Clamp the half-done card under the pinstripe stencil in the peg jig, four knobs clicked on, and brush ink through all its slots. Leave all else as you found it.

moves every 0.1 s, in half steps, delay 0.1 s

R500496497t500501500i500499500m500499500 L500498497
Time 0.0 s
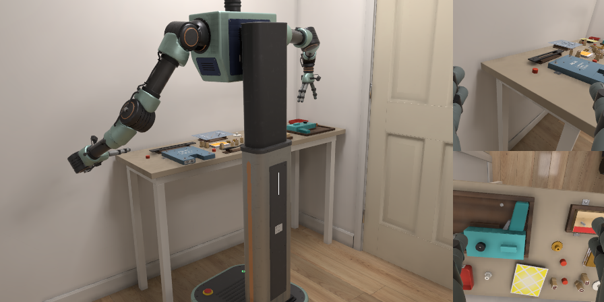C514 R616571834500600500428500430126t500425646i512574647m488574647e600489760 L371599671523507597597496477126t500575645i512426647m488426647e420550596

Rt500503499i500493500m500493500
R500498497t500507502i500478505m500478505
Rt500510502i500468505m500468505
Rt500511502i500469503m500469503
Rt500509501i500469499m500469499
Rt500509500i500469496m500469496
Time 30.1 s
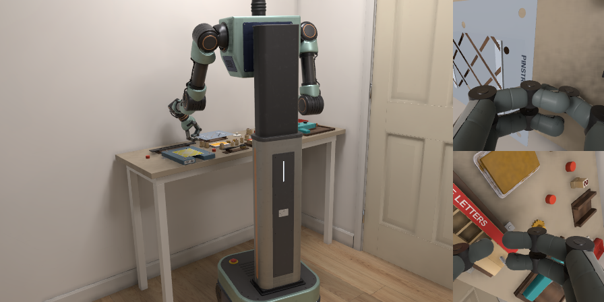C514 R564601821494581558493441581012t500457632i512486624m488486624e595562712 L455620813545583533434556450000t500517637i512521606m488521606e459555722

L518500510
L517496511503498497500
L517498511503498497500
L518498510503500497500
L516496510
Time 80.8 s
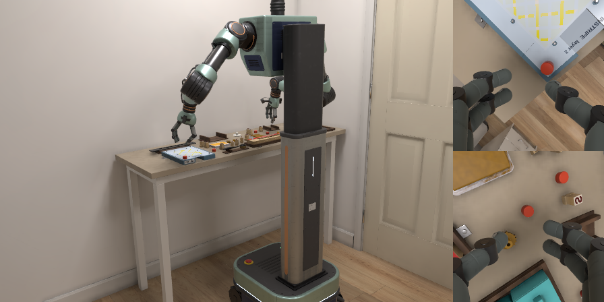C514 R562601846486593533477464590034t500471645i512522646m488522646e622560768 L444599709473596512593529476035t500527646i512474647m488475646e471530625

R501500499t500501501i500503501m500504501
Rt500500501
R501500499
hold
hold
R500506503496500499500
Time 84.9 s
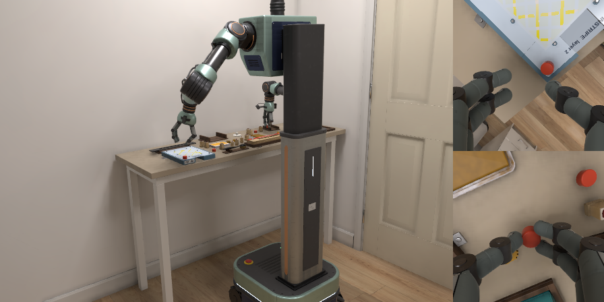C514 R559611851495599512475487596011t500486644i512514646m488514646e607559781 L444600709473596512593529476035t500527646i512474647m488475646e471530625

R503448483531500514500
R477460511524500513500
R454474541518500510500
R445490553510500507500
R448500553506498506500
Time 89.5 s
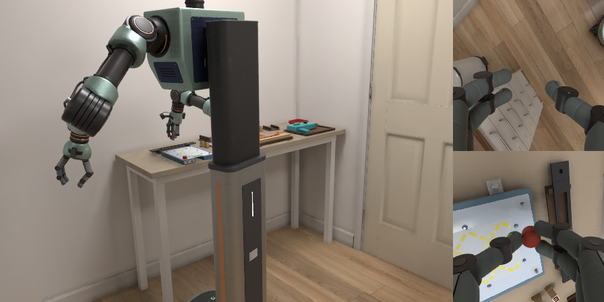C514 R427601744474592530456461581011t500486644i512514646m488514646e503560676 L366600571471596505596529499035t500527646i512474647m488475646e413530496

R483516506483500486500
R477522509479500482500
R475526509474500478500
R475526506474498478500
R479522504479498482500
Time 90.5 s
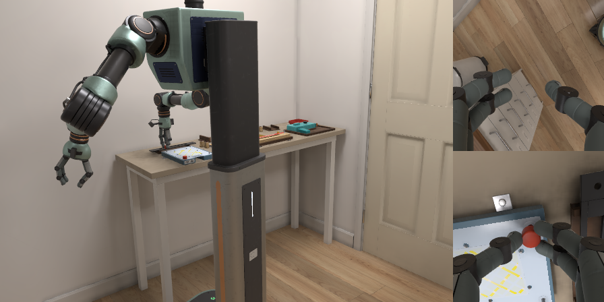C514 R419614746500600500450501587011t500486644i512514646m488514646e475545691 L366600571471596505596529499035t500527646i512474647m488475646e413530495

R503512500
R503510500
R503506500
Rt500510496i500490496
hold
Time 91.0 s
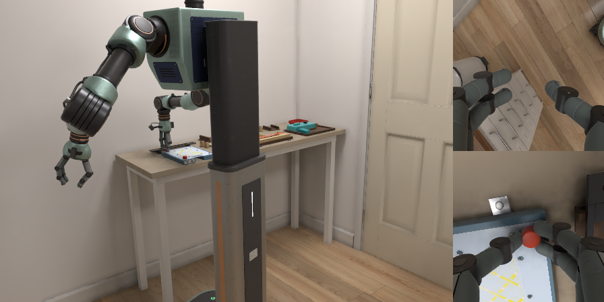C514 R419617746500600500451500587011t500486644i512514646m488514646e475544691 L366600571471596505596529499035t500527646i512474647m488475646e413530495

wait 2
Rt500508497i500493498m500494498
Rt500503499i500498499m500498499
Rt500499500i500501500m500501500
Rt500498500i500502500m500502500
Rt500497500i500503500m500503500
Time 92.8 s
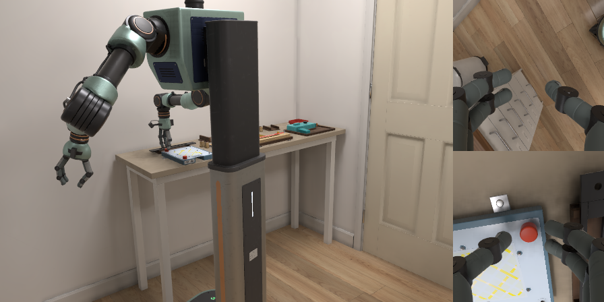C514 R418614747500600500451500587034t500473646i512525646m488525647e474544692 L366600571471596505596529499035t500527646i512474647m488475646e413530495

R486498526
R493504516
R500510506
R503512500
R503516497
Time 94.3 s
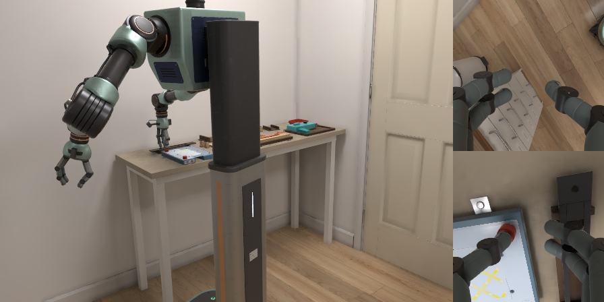C514 R415615752501600498450502587035t500473645i512525646m488525647e466531699 L367600570471596505596529499035t500527646i512474647m488475646e414530496

R503502500t500502502
R504484499506500506500t500502502
R507466496510500510500
R511460489517500514500t500500499
R515466484521500518500t500499499
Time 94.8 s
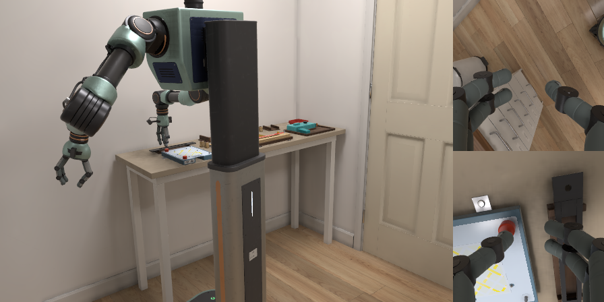C514 R415610752496600503450495587032t500475647i512525646m488525647e472540695 L366600571471596505596529499035t500527646i512474647m488475646e413530496

R517470483524500521500
R518470484527500524500
R524470487527502524500
R532472487526502522500
R558482495517502514500
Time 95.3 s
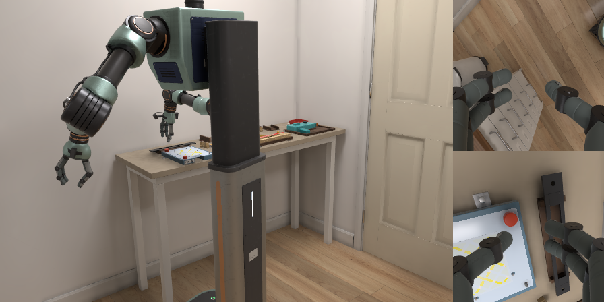C514 R420602748476593527455465582033t500474646i512525646m488525647e491556682 L366600571471596505596529499035t500527646i512474647m488475646e413530495

R588496505509502506500
R603504509504502499500
R606504509503502494500
R608502508501502493500
R606502507501502493500
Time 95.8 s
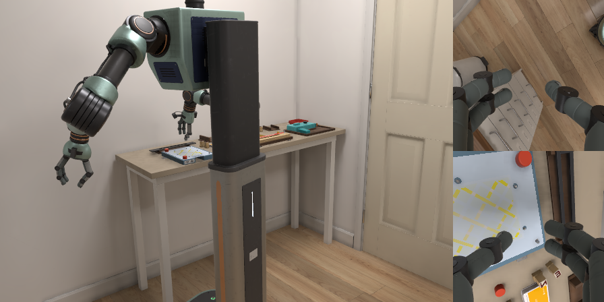C514 R445601750475591534457458580033t500474646i512525646m488525647e519558681 L366599571471596505596529499035t500527646i512474647m488475646e413530495

R605500505503502492500
R603498504503502489500
R596498502501500487500
R583498501500500486500
R566498501500502489500
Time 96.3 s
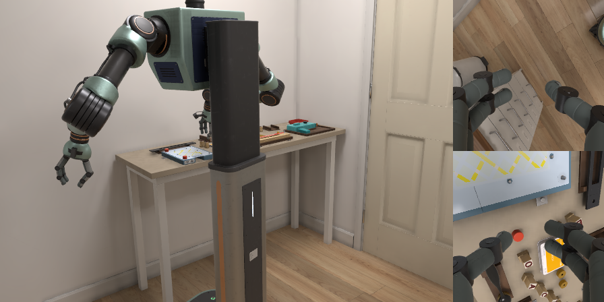C514 R473601751485592536454461580033t500474646i512525646m488525647e548544689 L366599571471596505596529499035t500527646i512474647m488475646e413530496

R545498503500500492500
R525498500
hold
hold
hold
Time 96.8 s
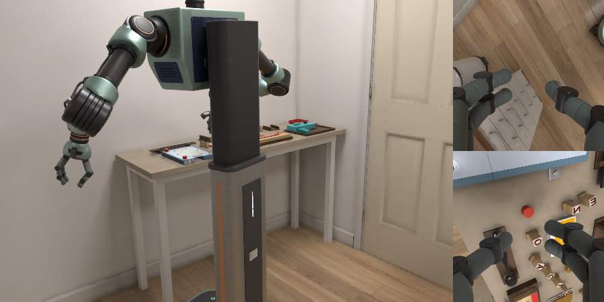C514 R481601752490593536452464580033t500474646i512525646m488525647e556534693 L366599571471596505596529499035t500527646i512474647m488475646e413530496

hold
R500506506494500497500
R499514510487502496500
R497522517483502494500
R496528521477500494500
R494534525472500492500
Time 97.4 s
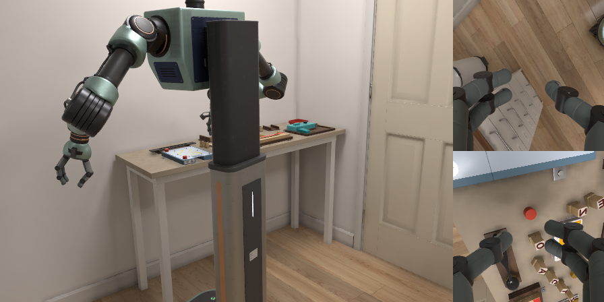C514 R481604754493596528452472583033t500474646i512525646m488525647e551538694 L366599571471596505596529499035t500527646i512474647m488475646e413530496

R493536527470500490500
R493534521473500493500
R496528516477500494500
R499526510487500496500
R499526504494500497500
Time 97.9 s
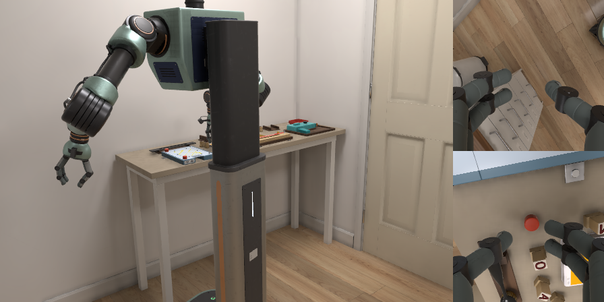C514 R479614760499600503451497587033t500474646i512525646m488525647e530546698 L366600571471596505596529499035t500527646i512474647m488475646e413530496

R501526501
R501526501500500500500
R501526499
R501522499
R501512499
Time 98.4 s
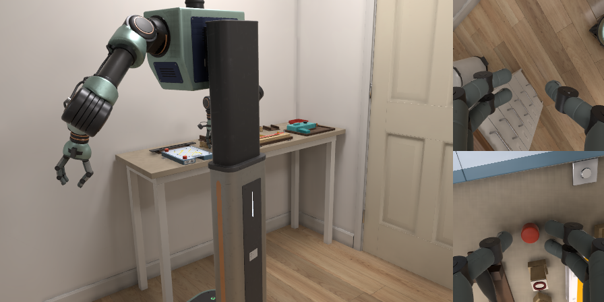C514 R479622760501600499451501587033t500474646i512525646m488525647e524548698 L366599571471596505596529499035t500527646i512474647m488475646e413530496

hold
hold
Rt500506500i500497501m500495500
Rt500511500i500489501m500489500
Rt500506499i500489500m500494499
Rt500506500i500494500m500494500
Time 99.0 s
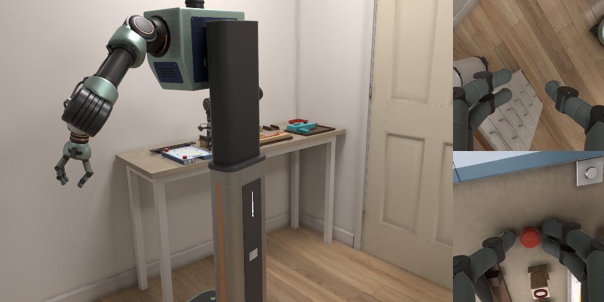C514 R479623760501600500451500587025t500479646i512521647m488520647e524548697 L366600571471596505596529499035t500527646i512474647m488475646e413530496

Rt500504499i500498499m500497499
Rt500508497i500496498m500494498
Rt500512495i500492497m500491497
Rt500512495i500491497m500490497
R501496499
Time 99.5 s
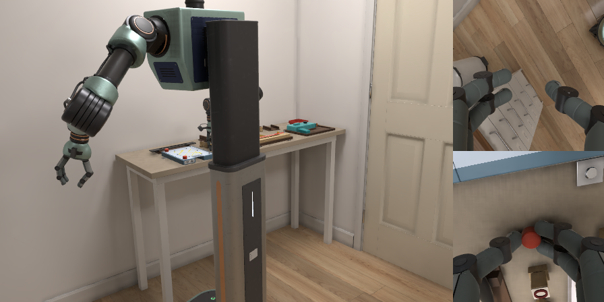C514 R479623760501600500451500587012t500486645i512514646m488515646e524548697 L366600571471596505596529499035t500527646i512474647m488475646e413530496

R500482500m500490496
R501468499
R503460494506500503500
R507458487513500504500
R508454480520500506500
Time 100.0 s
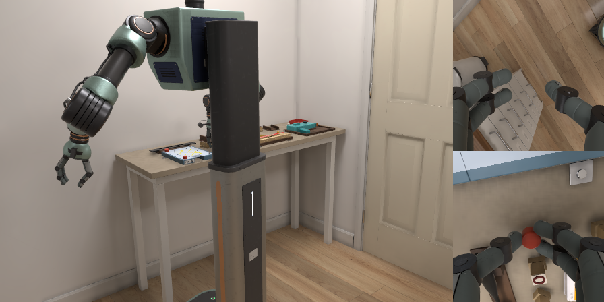C514 R479618760500600502451499587011t500486645i512514646m488515646e528547697 L366600571471596505596529499035t500527646i512474647m488475646e413530496

R510450473527500507500
R510448470531500508500
R508448466531500508500
R501458453525500508500
R494468438517498508500
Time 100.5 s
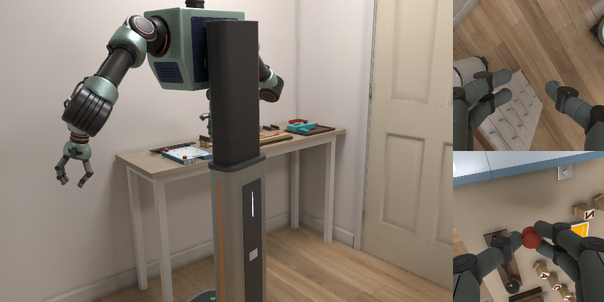C514 R481605754494596527451473583011t500486645i512514646m488515646e550539694 L366599571471596505596529499035t500527646i512474647m488475646e413530496

R488484421506498506500
R487496411496498501500
R485500415493500501500
R490498428494500503500
R494498446494500503500
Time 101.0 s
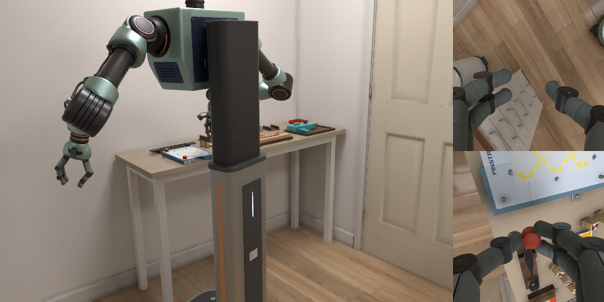C514 R478600733489594532452467581011t500486645i512514646m488515646e558538685 L366600571471596505596529499035t500527646i512474647m488475646e413530496

R496498465
R498500482
R500500494499500501500
hold
hold
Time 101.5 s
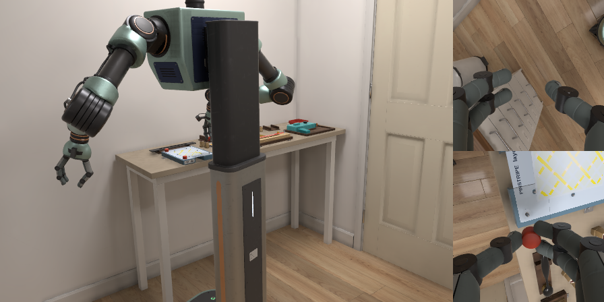C514 R476600724487595529453468582011t500486645i512514646m488515646e558541680 L366600571471596505596529499035t500527646i512474647m488475646e413530496

hold
hold
R500504503494500497500
R497512508489500494500
R494522511483500492500
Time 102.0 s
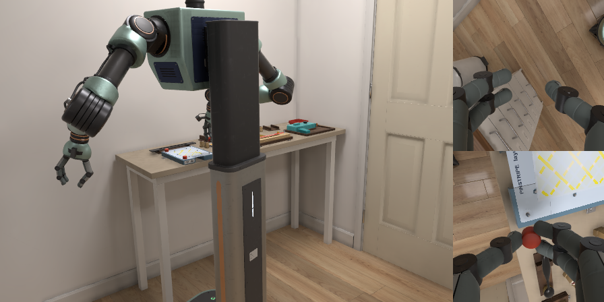C514 R476601725489596526452472583011t500486645i512514646m488515646e558541681 L366599571471596505596529499035t500527646i512474647m488475646e413530496

R493528516479500490500
R492532517476500490500
R493532516473500490500
R494528511477500492500
R497524508486500494500
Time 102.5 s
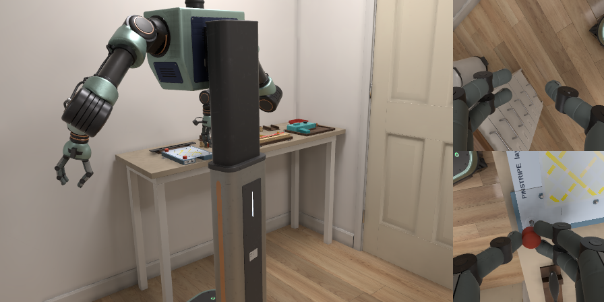C514 R475610729498600505451495587011t500486645i512514646m488515646e544549683 L366600571471596505596529499035t500527646i512474647m488475646e413530496

R500522503493500496500
R500520500
R501516499
R501514499
R501512499
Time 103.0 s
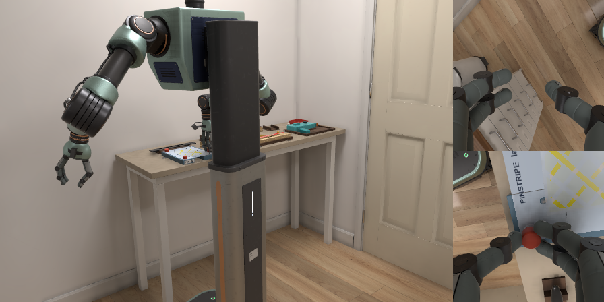C514 R474616729500600500450501587011t500486645i512514646m488515646e538553682 L366600571471596505596529499035t500527646i512474647m488475646e413530496

R501508501
R501506499
hold
hold
Rt500508497i500494498m500492497
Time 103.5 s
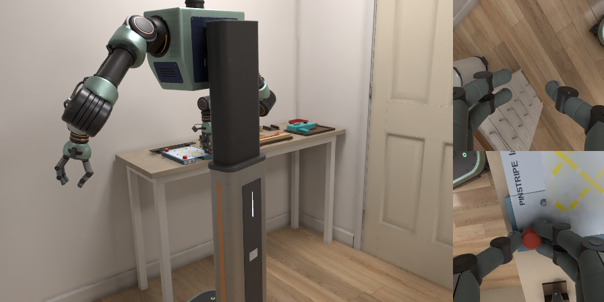C514 R474618729500600500451500587011t500486645i512513646m488515646e537553681 L366600571471596505596529499035t500527646i512474647m488475646e413530496

Rt500503499i500498499m500497499
Rt500499500i500501500m500501500
Rt500498500i500502500m500502500
Rt500497500i500503500m500503500
Rt500496500i500504500m500504500
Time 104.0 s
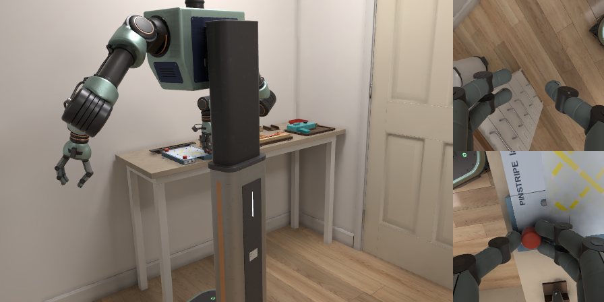C514 R474618729500600500451500587015t500484645i512515646m488517646e537553681 L366600571471596505596529499035t500527646i512474647m488475646e413530496

Rt500491500i500509500m500510500
Rm500507500
hold
hold
R501496499t500499500
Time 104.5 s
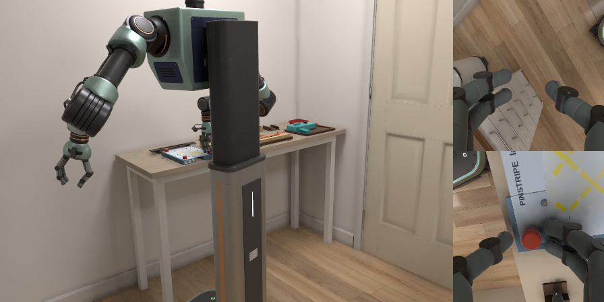C514 R474618729500600500451500587033t500475645i512524646m488525646e537553681 L366600571471596505596529499035t500527646i512474647m488475646e413530496

R501486499
R501476501
R497476511
R490482521
R486492526
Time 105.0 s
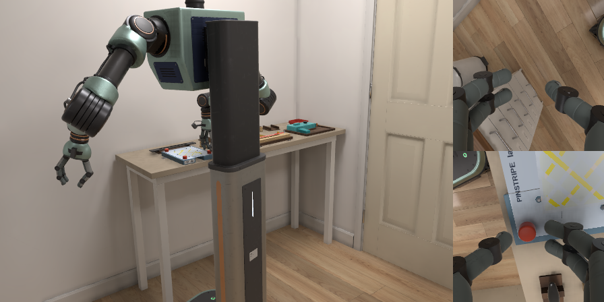C514 R473613731500600500450500587034t500474645i512525646m488525646e537552683 L366599571471596505596529499035t500527646i512474647m488475646e413530496

R486500526
R492506517
R499510507
R501510501
R501514499
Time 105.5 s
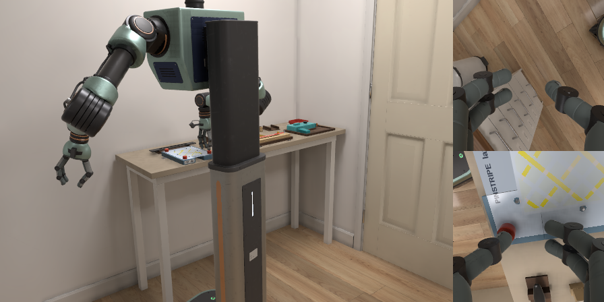C514 R470614736500600500451501587034t500474645i512525646m488525646e532553685 L366600571471596505596529499035t500527646i512474647m488475646e413530496

R503520500t500500501
R503526500
R501530501
R501534501t500499502
R501534501
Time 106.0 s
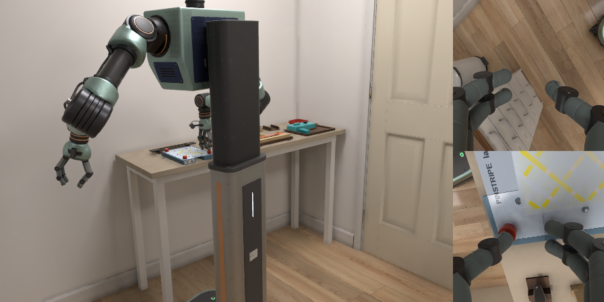C514 R471615735501600499450501587033t500475644i512525646m488525646e530553685 L366600570471596505596529499035t500527646i512474647m488475646e414530496

R501534501t500498503
hold
hold
R501518501t500497504
R501502501
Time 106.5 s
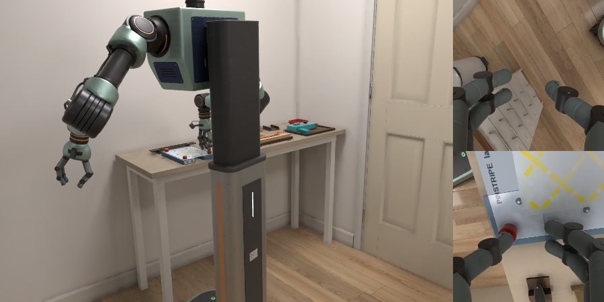C514 R471615735502600498450502587033t500475644i512525646m488525646e530554686 L366600570471596505596529499035t500527646i512474647m488475646e414530496

R501484499507500504500t500496503
R504468496511500506500t500497502
R507458490517500508500t500500499
R510460482523500511500t500502498
R514460483530500513500
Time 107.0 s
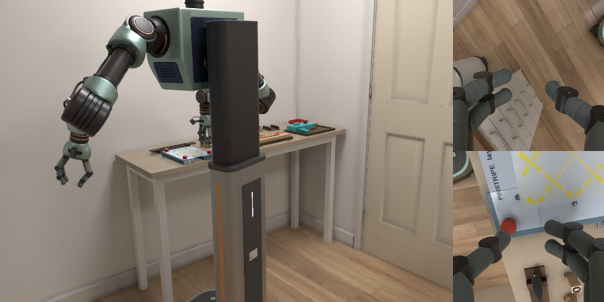C514 R471608735497600508450492586035t500472647i512525646m488525646e537551686 L366599571471596505596529499035t500527646i512474647m488475646e413530496

R520462491531502511500
R537470517528502508500
R555480544521500504500
R564492560514500500500
R567500569508502494500
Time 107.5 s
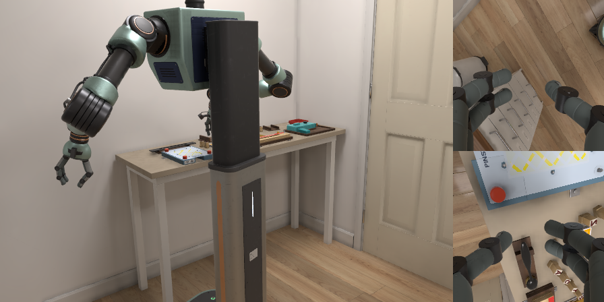C514 R481600740490594532452467581034t500474646i512525646m488525646e558535689 L366599571471596505596529499035t500527646i512474647m488475646e413530496

R567504572504504493500
R564502572506504494500
R560502565506502494500
R551502553506502494500
R538500538
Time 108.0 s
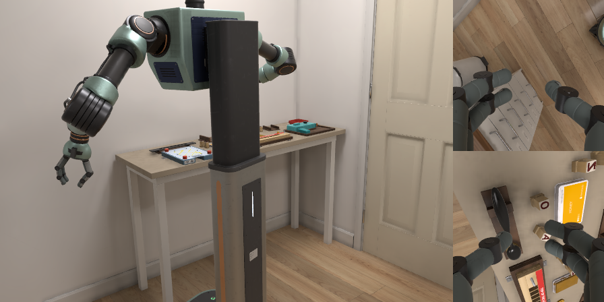C514 R498601759496593537452465581034t500474646i512525646m488525646e563512703 L366599571471596505596529499035t500527646i512474647m488475646e413530496

R526498525503500497500
R514498511
hold
hold
hold
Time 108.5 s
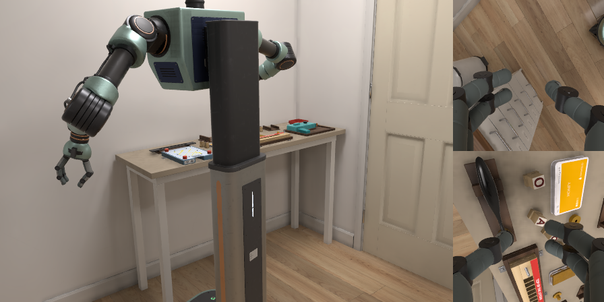C514 R503601764498592539452465580034t500474646i512525646m488525646e563506706 L366599571471596505596529499035t500527646i512474647m488475646e413530496

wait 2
B499496501
B498488504
R503500500 B496480506
B494472509
B493465511
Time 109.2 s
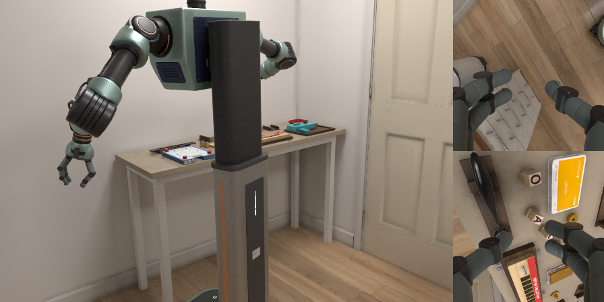C514 R504601766498592539451465580034t500474646i512525646m488525646e565507710 L369600572471596505596529500035t500527646i512474647m488475646e418530498

B492458513
B491453514
B490447517
B490442518
B489438520
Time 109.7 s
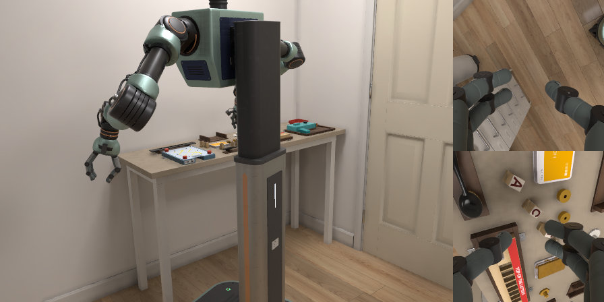C514 R514601783495592539447465577034t500474646i512525646m488525646e578507730 L390600582471596503596529505035t500527646i512474647m488475646e442530510

B488435521
B488434521
B488433521
B487431521
B488434521
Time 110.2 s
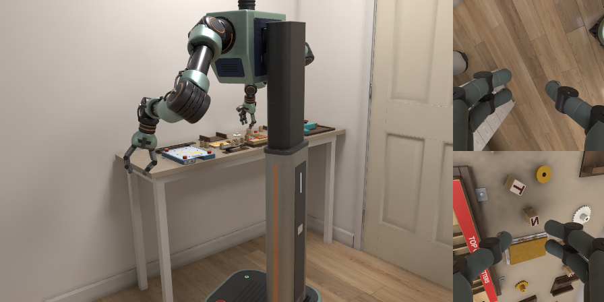C514 R526601810492592538441465573034t500474646i512525646m488525646e594507761 L419599599471596501595529513035t500527646i512474647m488475646e476530532

B488434521
B488437520
B489441518
B490444517
B491450516
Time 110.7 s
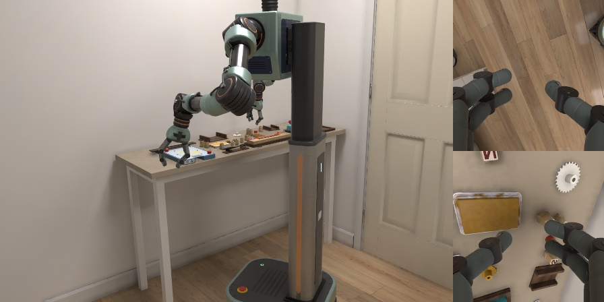C514 R537602837489592537436465568034t500474646i512525646m488525646e608507793 L446599618470596498594529520035t500527646i512474647m488475646e509530555

B491457514
B493463512
B494470510
B495477507
B497485504
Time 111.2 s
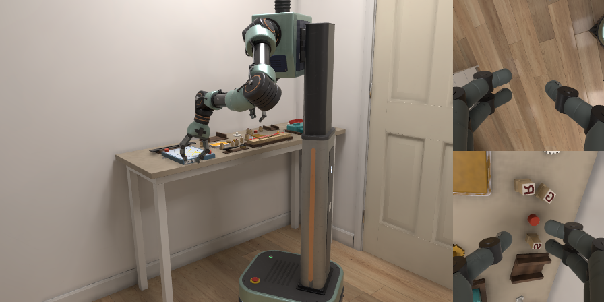C514 R542602854487592537432465564034t500474646i512525646m488525646e616507814 L463599631471596497592529525035t500527646i512474647m488475646e528530571

hold
hold
hold
hold
hold
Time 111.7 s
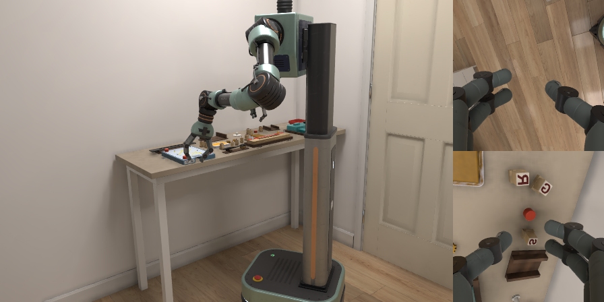C514 R543601857487592537432465564034t500474646i512525646m488525646e617507818 L465600634471596497592529525035t500527646i512474647m488475646e531530574

hold
R503506508496500499500
R500512514490500496500
R497518520482502493500
R494526525475502492500
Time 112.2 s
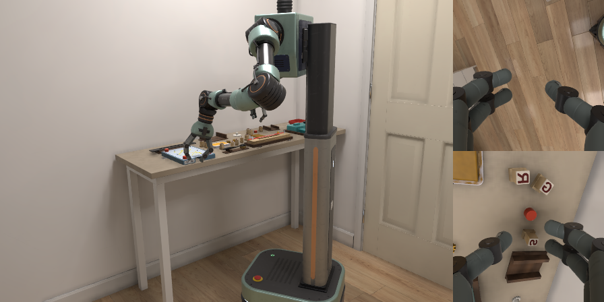C514 R543603859488594533431468565034t500474646i512525646m488525646e617512816 L466599634471596497592529525035t500527646i512474647m488475646e532530574

R494532528472502492500
R493534530470500490500
R493532527475500492500
R494528520479500493500
R497526514486500494500
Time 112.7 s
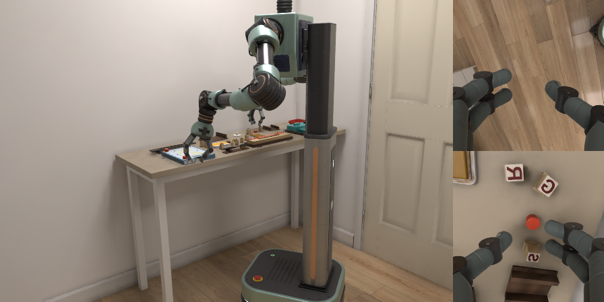C514 R542612866497600507431492572034t500474646i512525646m488525646e601533810 L465599634471596497592529525035t500527646i512474647m488475646e531530574

R499526507493500496500
R501526501
R503526500
R501524501
R503522500500500500500
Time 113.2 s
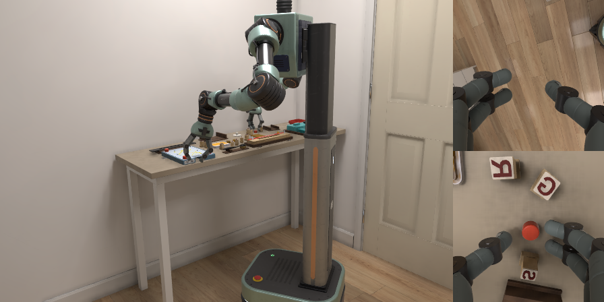C514 R541620868500600500430500572034t500474646i512525646m488525646e589538809 L465599634471596497592529525035t500527646i512474647m488475646e532530574

R501512499
hold
hold
hold
hold
hold
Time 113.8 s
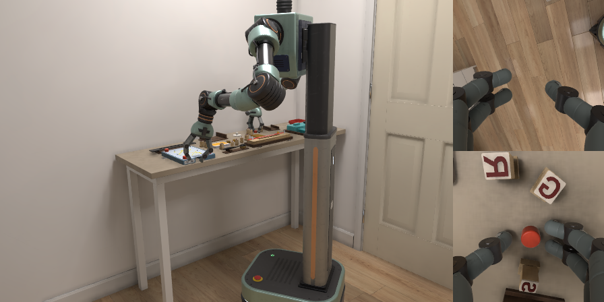C514 R541623868500600500430500572034t500474646i512525646m488525646e587539808 L465599634471596497592529525035t500527646i512474647m488475646e532530574

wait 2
Rt500509500i500493501m500492501
Rt500512500i500489501m500489501
Rt500503499i500499500m500498500
Rt500506498i500495498m500495498
Rt500503500i500495500m500495500
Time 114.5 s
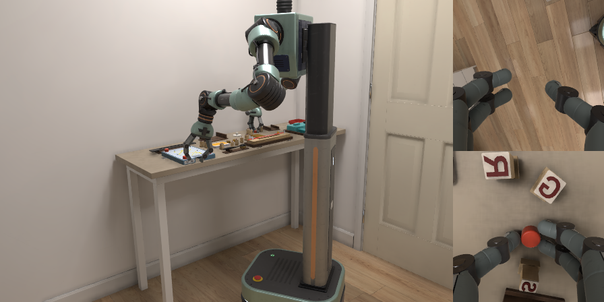C514 R541623868500600500430500572020t500482645i512519647m488518647e587539808 L465599634471596497592529525035t500527646i512474647m488475646e532530574

Rt500504499i500496499m500495499
Rt500507497i500494498m500494498
Rt500512495i500492497m500491497
R500488497m500492497
R500472497i500492497m500491497
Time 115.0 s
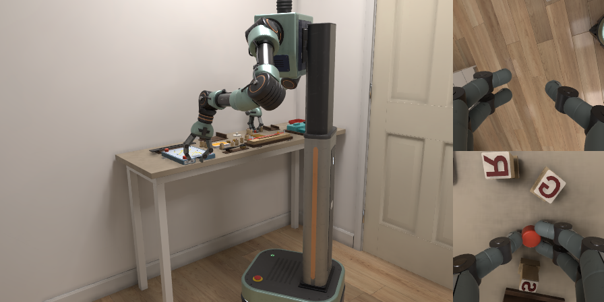C514 R541623868500600500430500572011t500486644i512515646m488514646e587539808 L465600634471596497592529525035t500527646i512474647m488475646e532530574

R503458497503500500500i500491497
R504446496504500501500
R506432491508500503500
R507414487514500506500
R489420472514498508500
